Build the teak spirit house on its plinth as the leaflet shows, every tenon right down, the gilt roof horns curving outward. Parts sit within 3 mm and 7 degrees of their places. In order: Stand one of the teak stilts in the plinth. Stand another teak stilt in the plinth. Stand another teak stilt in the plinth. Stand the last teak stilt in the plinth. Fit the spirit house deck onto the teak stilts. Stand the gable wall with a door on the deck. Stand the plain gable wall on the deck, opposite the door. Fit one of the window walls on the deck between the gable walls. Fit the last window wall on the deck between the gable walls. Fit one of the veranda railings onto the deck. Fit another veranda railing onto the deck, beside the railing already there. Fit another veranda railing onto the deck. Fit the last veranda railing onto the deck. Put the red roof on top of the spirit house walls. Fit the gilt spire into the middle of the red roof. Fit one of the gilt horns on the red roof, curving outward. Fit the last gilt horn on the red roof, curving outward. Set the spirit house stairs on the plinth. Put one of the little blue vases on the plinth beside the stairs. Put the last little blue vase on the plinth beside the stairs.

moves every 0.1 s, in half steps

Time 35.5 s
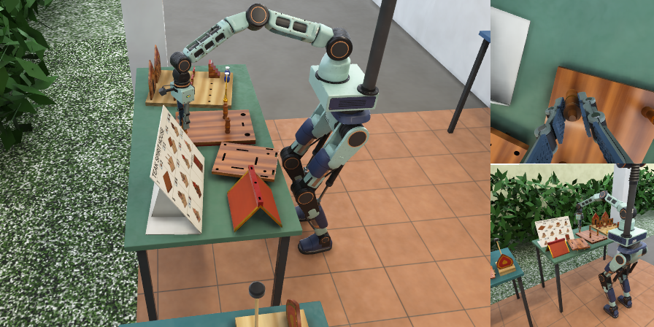C540 R443771637499600499439501580022e516669676

R502506501
R502510501503500500500
R502510501
R503510500
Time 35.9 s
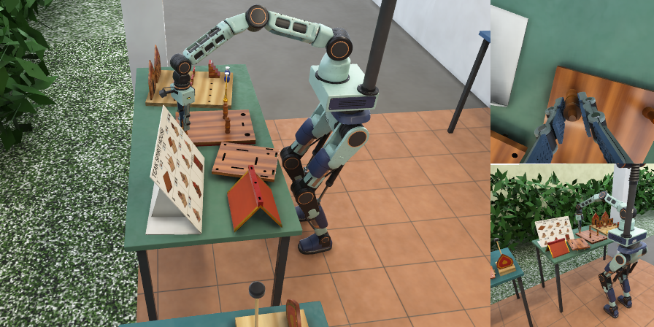C540 R443773637499600500439500580022e516670675

R502510501
R500512500
R500512500
R500510500
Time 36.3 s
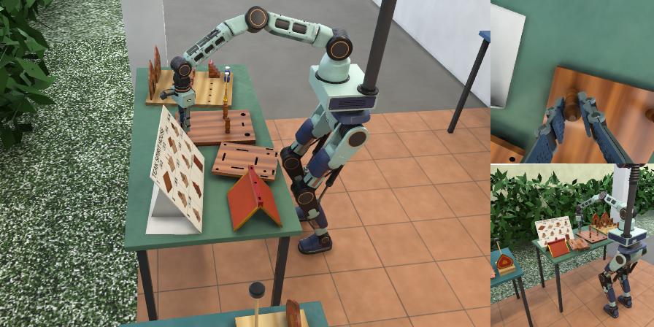C540 R444776637499600500439500580022e515671675

R500510500
R498510499
R500510500
R500506500
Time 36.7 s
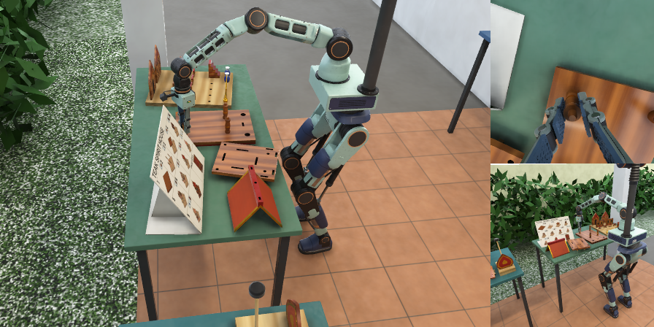C540 R443777637499600500439500580022e515672675

hold
hold
R500500500
hold
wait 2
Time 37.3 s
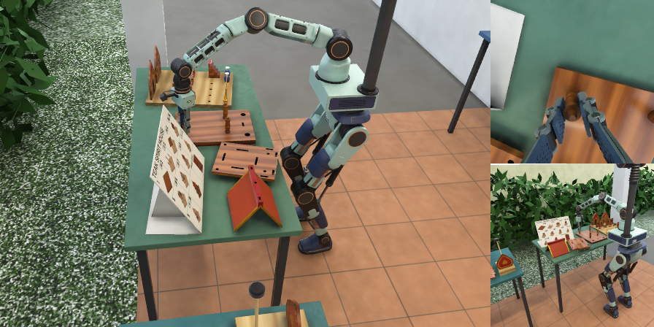C540 R443777637499600500439500580022e515672675

R500502500500500500515
hold
hold
hold
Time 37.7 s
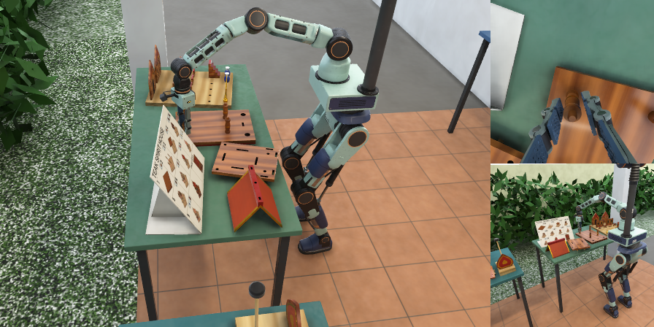C540 R443778637499600500439500580037e515672674

R500496500
R500488500
R500474500
R500448500
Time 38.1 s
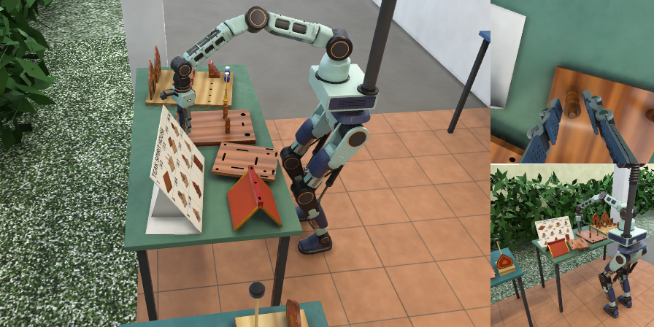C540 R443775637499600500439500580037e516670675

R503422500504498498500
R516398490514482499500
R533388478524466500500
R549386471531458498500
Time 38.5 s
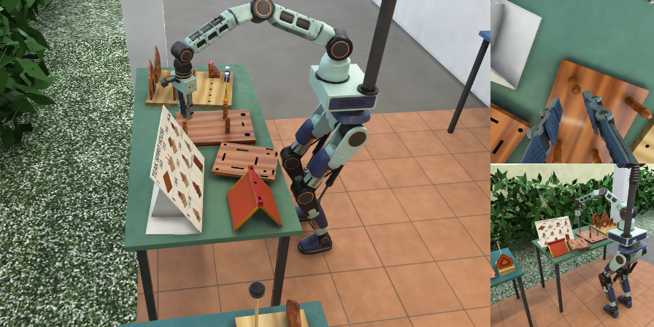C540 R447754635498600509430492571037e520658671

R560394471537456495500e538440448
R570408469538454491500
R580420464539452486500
R584438465539454486500
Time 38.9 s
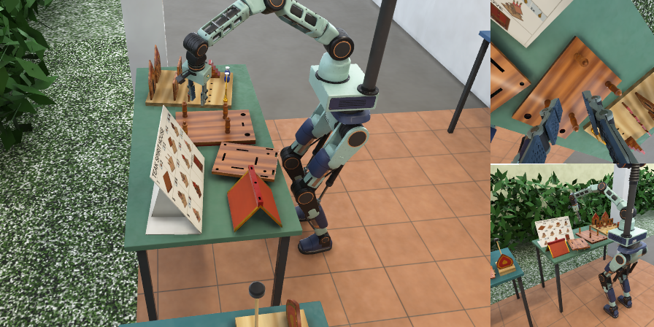C540 R462733628496594535410482539037e529646659

R587452465540454485500
R587464468540454482500
R586474469541456480500
R585484471541456480500
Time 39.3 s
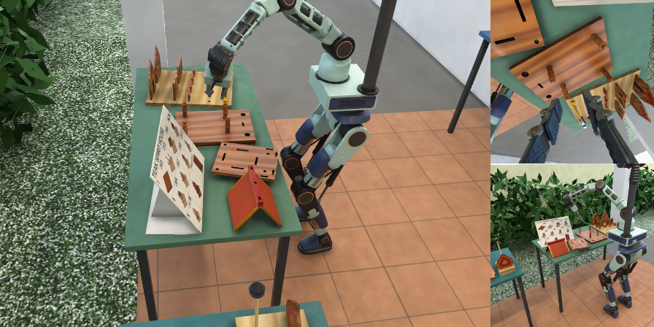C540 R481725620490580559401487500037e537641647

R579490471540458482500e521508449
R576496471540458482500e521514446
R572504473540460479500e537508434
R573510474541460480500e552504423
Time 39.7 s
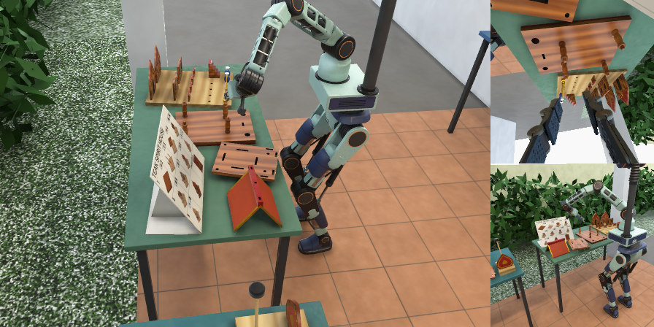C540 R496724615479564574405503470037e543642634

R571512474541458480500e559506424
R568516474541458480500e565510426
R564520476540460482500e573514426
R564524476541460483500e572520430
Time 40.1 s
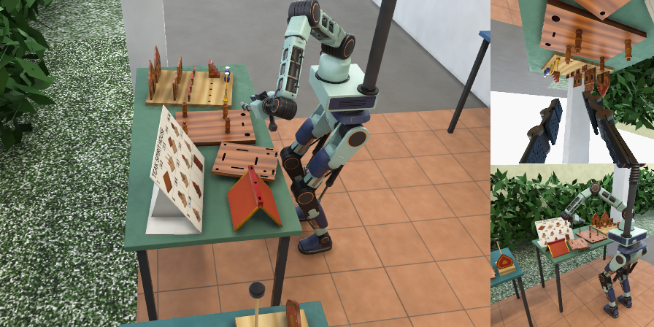C540 R513728609459541582423533445037e558644618

R562528478541458483500e572524436
R558534479541458483500e574526440
R557536478540460485500e572532446
R555540479540460485500e569536452
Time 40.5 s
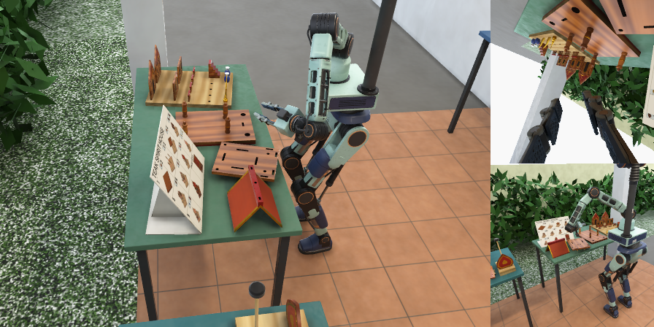C540 R527735604437522575448560439037e574650605

R554544481541458483500e570538457
R550548483541460483500e560542462
R547554483541460483500
R546562484540460482500
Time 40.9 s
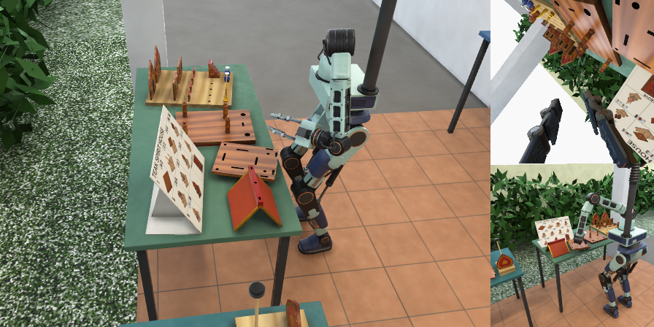C540 R537744600420510560471581448037e587659596

R544568486540460479500
R537574485540460479500
R533582484540462476500
R527588481535464472500
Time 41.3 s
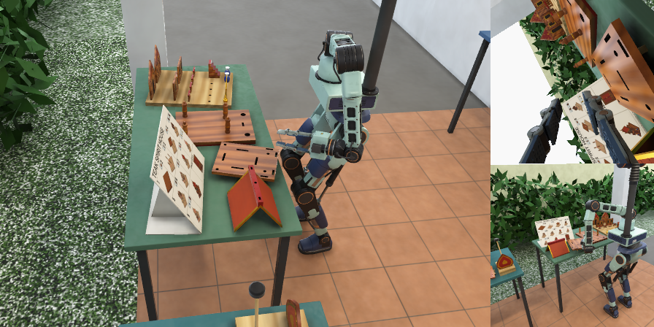C540 R547762596406509532501597476037e595671591

R520588477531468471500
R514576475524474473500
R507552477513484479500
R502528489505492488500
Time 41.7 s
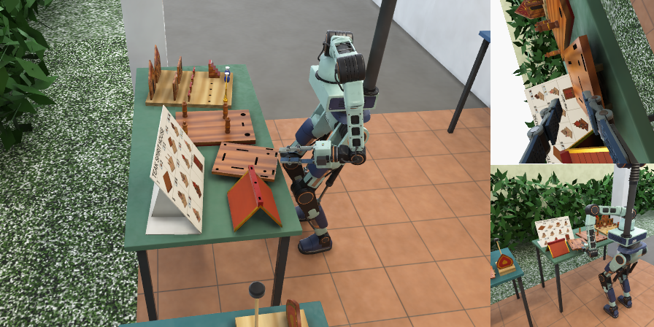C540 R550778591404522516522598496037e596678589

hold
R500500500
hold
R500502500501500498492
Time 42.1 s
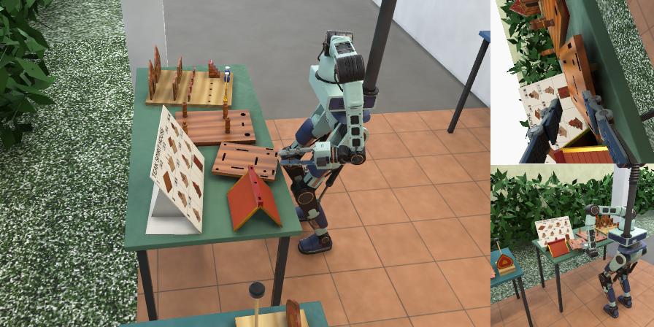C540 R550779591404524515523597496037e596678589

R501514498
R500528497498500499500
R490534499
R480532501
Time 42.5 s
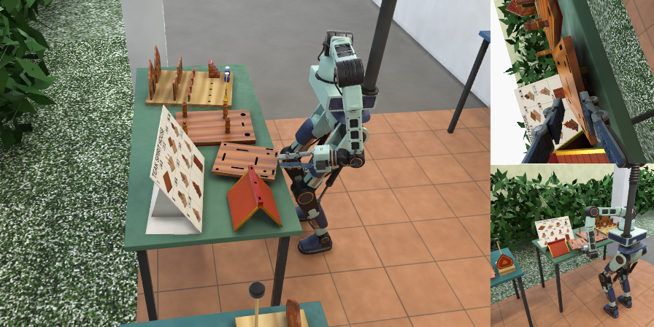C540 R550783591404524515524597496029e596682588

R472524505498498499500
R469512505
R471508506
R475506504
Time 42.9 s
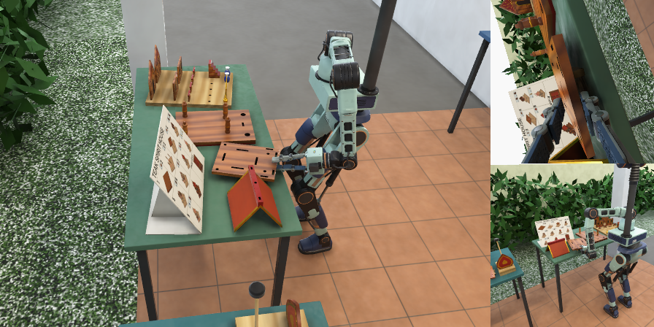C540 R543788592404525514524597496029e593685588

R486504501
hold
R500500500
hold
R500500500500500500471
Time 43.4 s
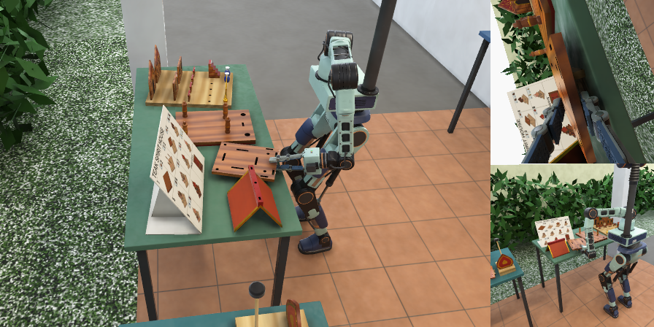C540 R541788592404525514525597496029e592685588

hold
hold
hold
hold
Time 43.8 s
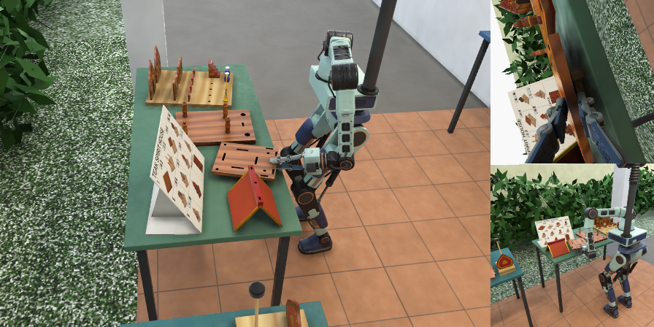C540 R541788592404525514524597496018e592685588

hold
R500500500
R500490500500500503500
R501480498502500507500
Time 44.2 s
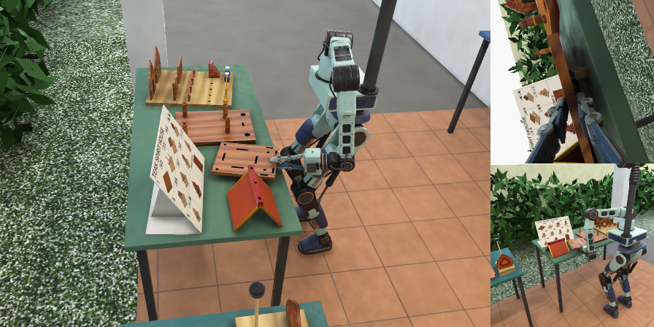C540 R541786592403519514519598496016e594686588

R503474500502500510500e503500500
R503470500502500513500
R504468498502500515500
R503462497501500517500
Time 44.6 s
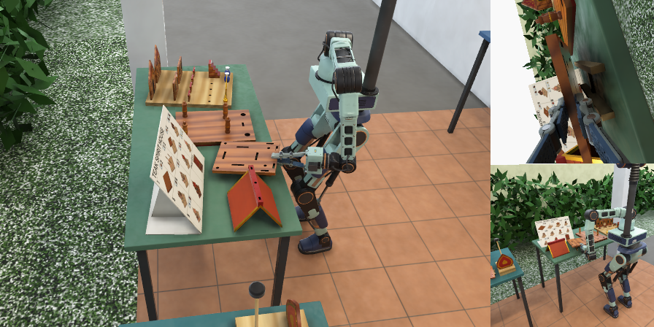C540 R542780592401509515508600498013e596688588

R503460500502500515500
R502458501502496515500
R500454503502486515500
R500450503502478513500
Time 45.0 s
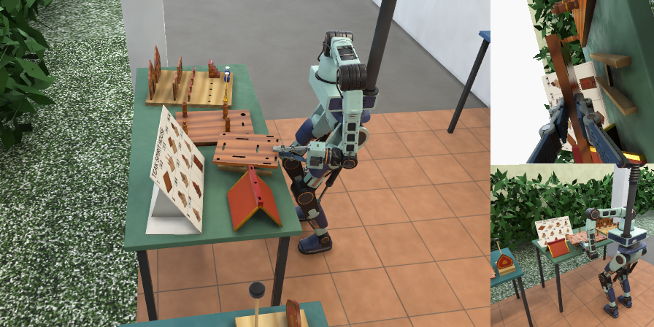C540 R542771592400500507500600499013e599685588

R502446504502474510500
R502448504501474508500
R500460506501480508500
R500478506499490507500e526496501
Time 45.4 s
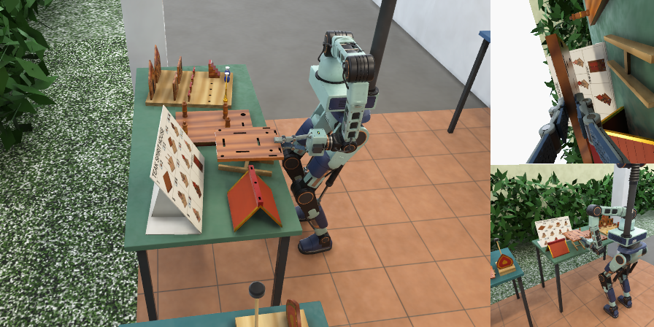C540 R543762593401497489497600500013e604677589

hold
R502496501500500506500
hold
hold
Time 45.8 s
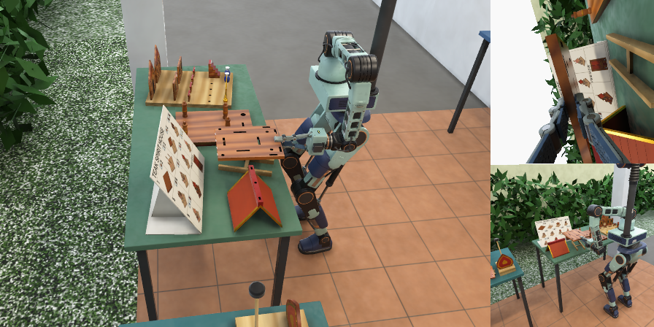C540 R543761593401497488497600500013e606677589

R500498500499500504500
B501498500
B502495500
B503491500
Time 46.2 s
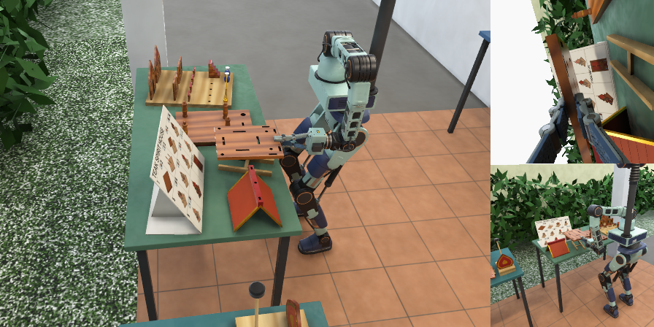C540 R542762594401496488496600500013e606677590

B504487500
B505483500
B506480500
B508477500
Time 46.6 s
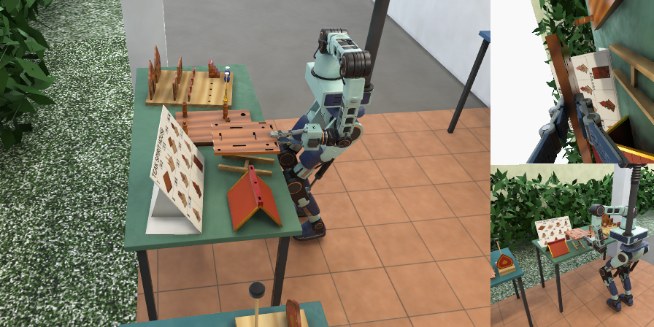C540 R538761602401496488496600500013e603677596

B509474500
B510471500
B510468500
B511467500
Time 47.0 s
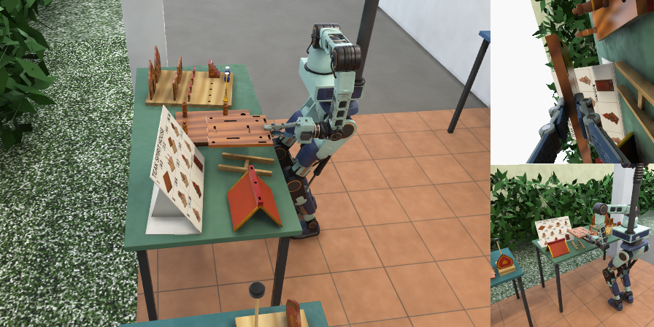C540 R533762612401496488496600500013e596677608

B511466500
B512464500
B512463500
B512462500
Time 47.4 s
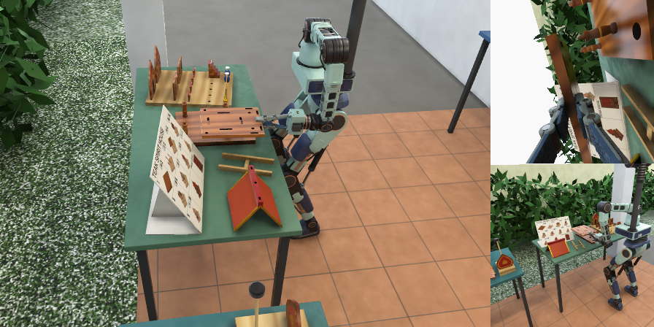C540 R524761629401496488496600499013e589677623

B512462500
B513462500
B513463499
B512464499
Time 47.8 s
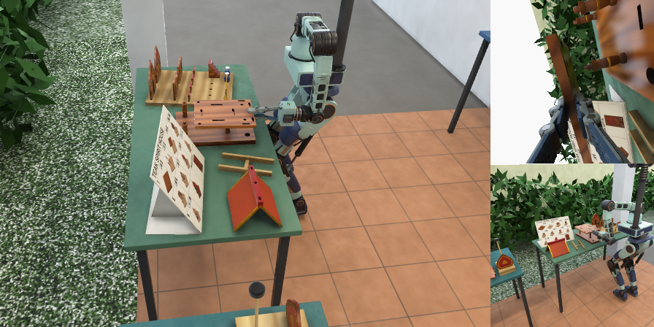C540 R516762645401496488496600500013e581677639

B511465500
B510467500
B510469500
B510471500
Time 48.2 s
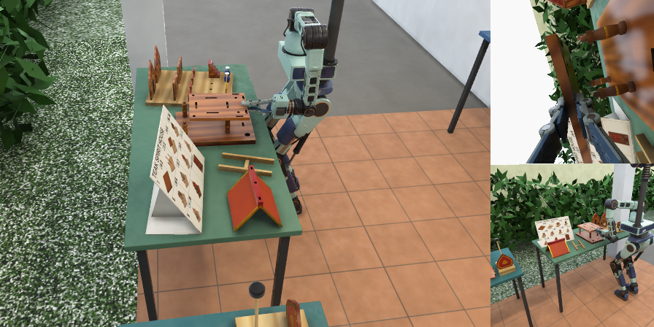C540 R509761658401496488496600500013e574677653

B509474500
B507477500
B506480500
B506484500
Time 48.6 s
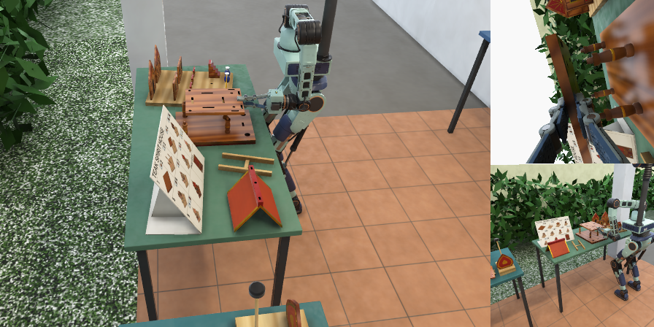C540 R505761667401496488496600499013e569677662

B505487500
R500498500 B503490500
B502494500
hold
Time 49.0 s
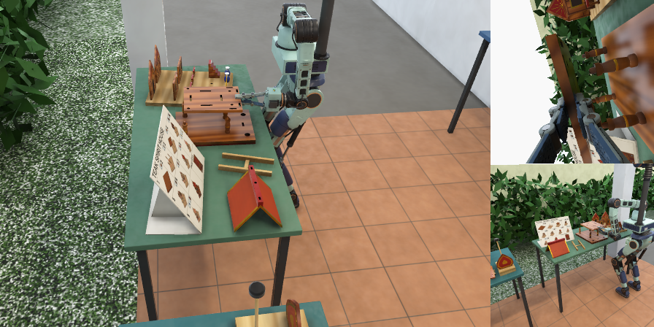C540 R502761671401496488496600499013e566677667

hold
hold
hold
R498498499
R495494493
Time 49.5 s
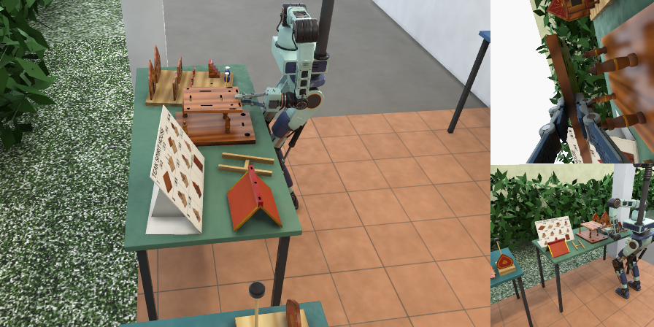C540 R502761671401496488496600500013e566677667

R489492485
R484508475499500502500
R483528471
R486536480499498502500
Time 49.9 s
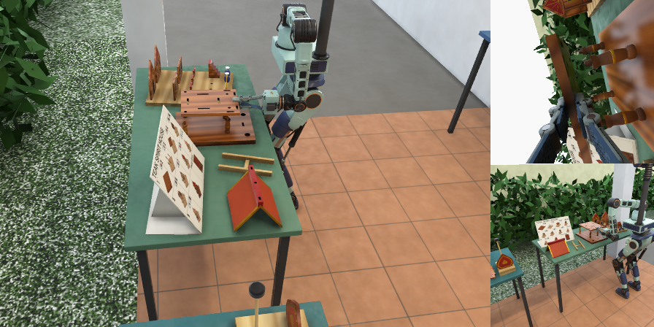C540 R499764666401497488497600499013e564678666

R492530488
R498516496
R500504500500500503500
hold
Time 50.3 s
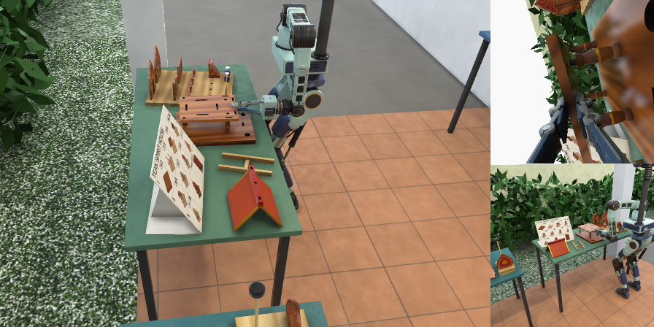C540 R498768664401498487498600499013e564682666

hold
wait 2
R500498500
R500500500
R500502500
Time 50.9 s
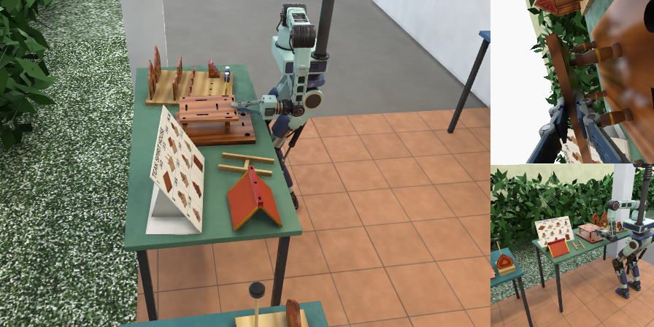C540 R498769664401498487498600499013e564682666

R500504500
R500506500
R500508500
R500508500
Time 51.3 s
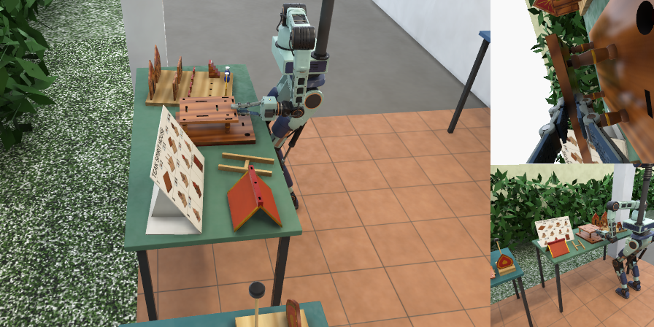C540 R498770664401498487498600499013e564684665

R500510500500500503500
R500510500500500500500
R500508500
hold
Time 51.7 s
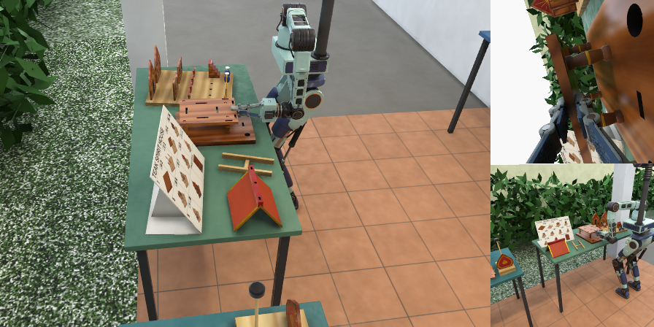C540 R498772664401498487498600499013e564686665

hold
R500498500500500503500
hold
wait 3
R500500500500500500514
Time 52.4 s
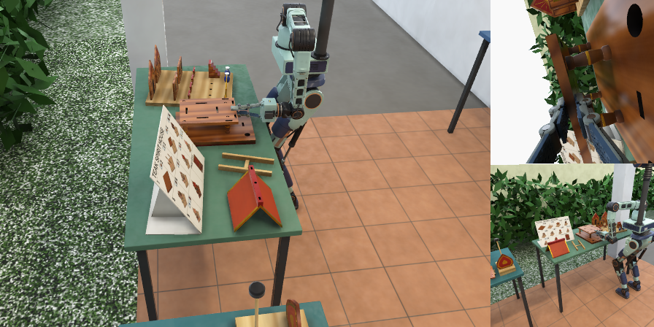C540 R498772664401499487499600499013e564686665

hold
hold
hold
hold
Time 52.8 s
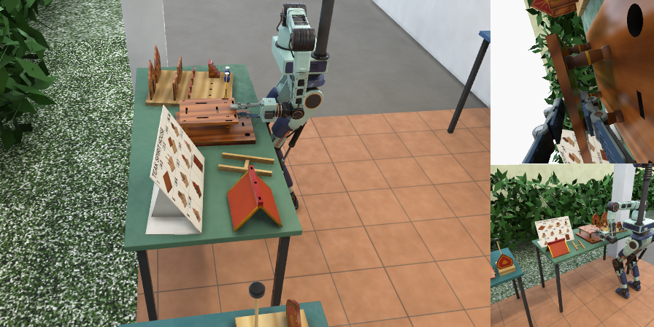C540 R498772664401498487499600499027e564686665

hold
R507502501
R519502503
R527502503500500497500
R529500504
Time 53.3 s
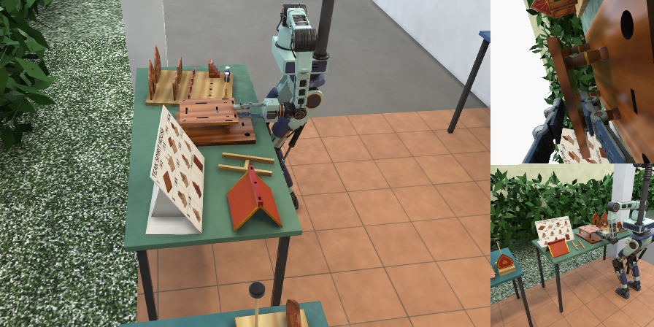C540 R501773665401499487499600499027e566686665

R532492509496502502500
R535480520486502507500
R533462532472504510500e551496505
R528442541459510517500e576488511
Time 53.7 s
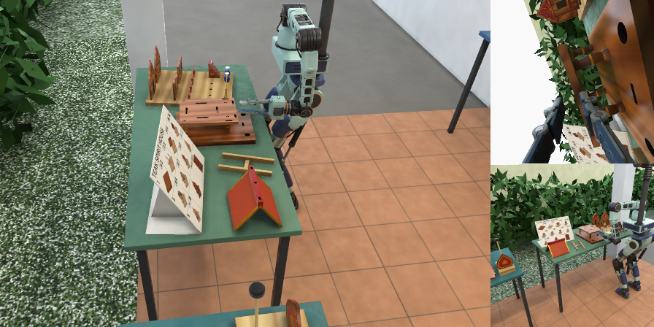C540 R509768669401494489496599488027e573685666

R521434543449514519500e566484513
R514436539444518518500e532480509
R505440534444520518500e522478509
R499448528446522519500e525480508
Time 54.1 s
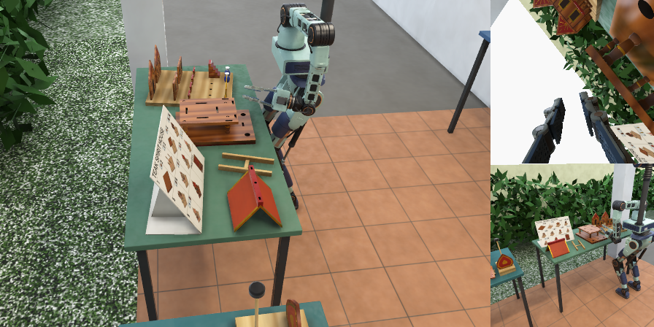C540 R512754678402481507480585452027e583680668

R497454527446524519500e509480505
R493460526447526518500e490476502
R490464526449528519500
R489468525450528520500
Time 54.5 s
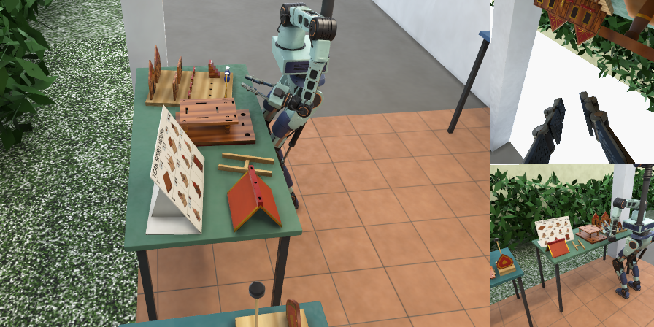C540 R511745684409476535458556429027e582675669

R486472522452528519500
R484474521450530520500
R486478519453532523500
R484482518456534523500
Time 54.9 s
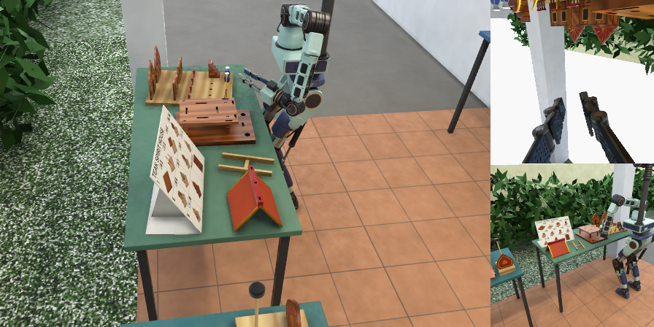C540 R508740688422480559437524426027e574670669

R483486517456534523500
R481486515458536524500
R478488513459536525500
R475490510461536527500
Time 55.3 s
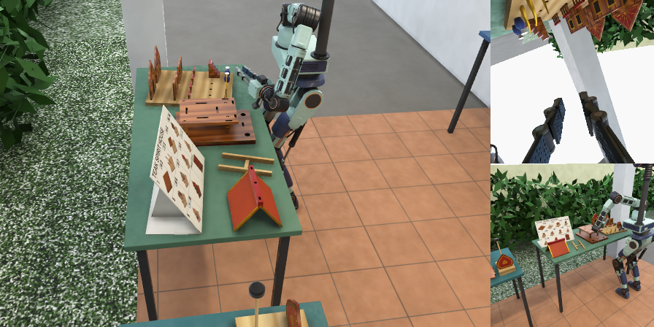C540 R503736692448494585416485447027e564665670

R472490510463538526500
R471492509463540526500
R469494508465540528500
R466494508466540529500
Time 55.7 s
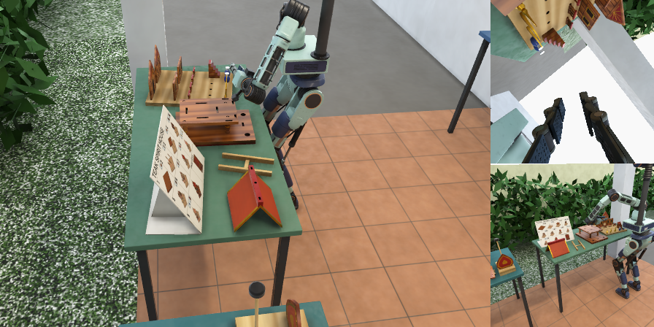C540 R497734693475512596412456483027e552661672

R462494507468540528500
R459494504469542529500
R456496504471542530500
R452496506471544530500
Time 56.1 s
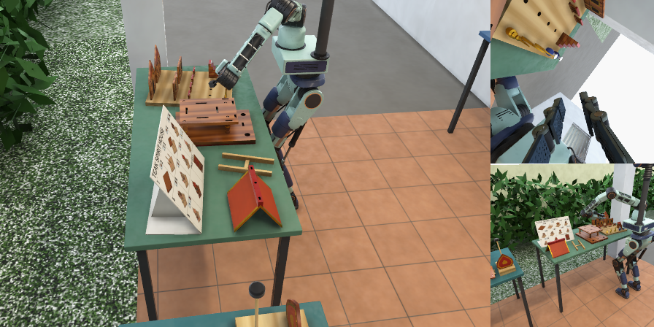C540 R488733694502532595425438522027e540658676

R449494506472544529500
R447494506474544530500
R442496508476546530500
R438496510476546530500
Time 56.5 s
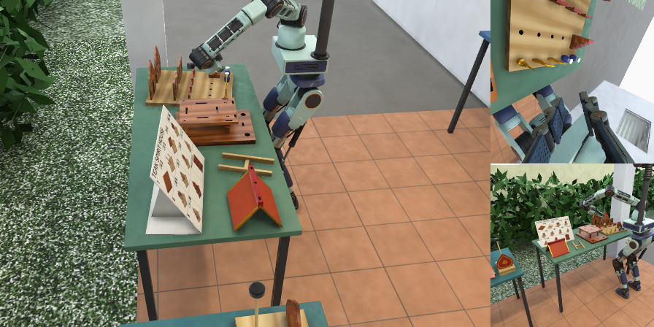C540 R476732696523553581454432557027e526656682

R434496511476548530500
R433494513479548530500
R429494514479548530500
R426496517479548530500
